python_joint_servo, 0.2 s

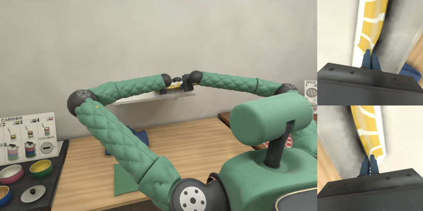R joints 106 29 -89 97 53 -67 -20, 935 19 412, 83 17 -52, 53 4 85, 4. L joints 123 42 -112 105 59 -58 -13, 923 174 411, 85 -4 -53, -53 -4 -85, 4. Torso joints 576. Base. Camera -326 397 850, 90 -15 -41, -17 -98 -2
right.servo_j([1.843, 0.502, -1.546, 1.701, 0.921, -1.172, -0.353])
right.gripper.move(0.004)
left.servo_j([2.155, 0.737, -1.948, 1.826, 1.025, -1.009, -0.228])
left.gripper.move(0.004)
torso.move(0.576)
base.move(0.000, 0.000, 0.000)

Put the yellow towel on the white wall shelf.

right.gripper.move(0.000)
left.servo_j([2.154, 0.737, -1.948, 1.824, 1.027, -1.008, -0.229])
left.gripper.move(0.007)
